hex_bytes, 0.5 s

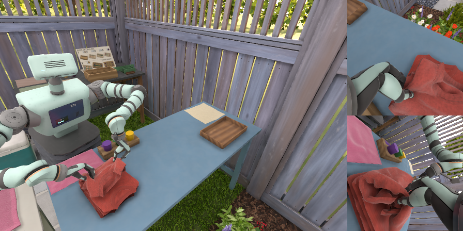R -347 655 492, 45 89 -2, 44 -20 87, 3, tips 16 37 105, 19 53 105, 3 52 105. L -243 651 597, -40 77 -49, -74 -59 -33, 4, tips 8 -21 104, 17 -36 103, 3 -39 105. Base. Camera 775, 2 53 85, 100 -4 0

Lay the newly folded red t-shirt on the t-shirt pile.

76B79695D7DB81580CFFF8008008008008008008008008008C36E08D67F7849757FFF800800800800800800800800800800800800
